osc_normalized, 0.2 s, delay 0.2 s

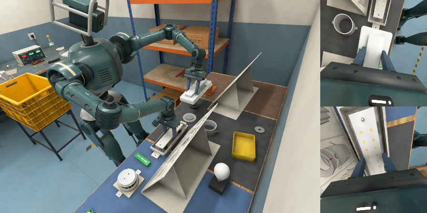R 449 -35 45, 0 1 -100, -99 17 0, 49. L 490 214 178, -6 -35 -94, -99 16 0, 43. Base. Camera 772 -632 754, -41 68 -61, 89 45 -10

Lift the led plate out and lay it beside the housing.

[0.000, 0.000, 0.041, 0.000, 0.000, 0.000, 0.32, 0.000, 0.000, 0.000, 0.000, 0.000, 0.000, 0.39, 0.000, 0.000, 0.000]
